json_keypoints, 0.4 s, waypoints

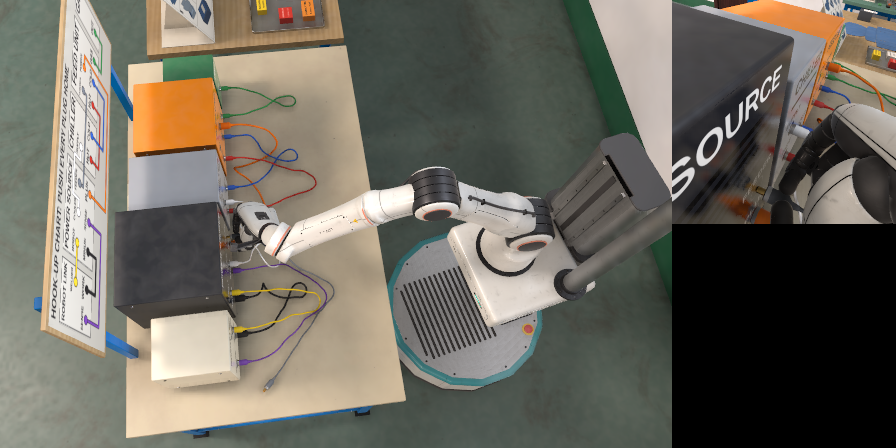R 769 -305 108, 42 -4 -91, -12 -99 0, 0, tips 24 51 155, 26 80 157, 9 64 89, -14 61 79, -31 59 72. Base. Camera 733 342 1683, -15 -35 -93, -94 33 3
{"arm": {"points": [719.2, -299.2, 217.3, 770.3, -294.6, 108.3, 768.0, -314.5, 108.3], "thumb": [24.4, 50.9, 154.8], "index": [25.8, 80.2, 156.9], "middle": [9.0, 64.1, 88.9], "ring": [-14.4, 61.2, 79.1], "little": [-31.4, 59.2, 72.0]}, "base": [0.0, 0.0, 0.000]}

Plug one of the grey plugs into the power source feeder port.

{"arm": {"points": [722.2, -299.8, 217.0, 773.9, -295.4, 108.3, 771.7, -315.2, 108.3], "thumb": [26.9, 62.8, 148.2], "index": [28.2, 68.4, 150.5], "middle": [9.0, 64.1, 89.1], "ring": [-14.5, 61.4, 78.6], "little": [-30.8, 59.1, 72.4]}}
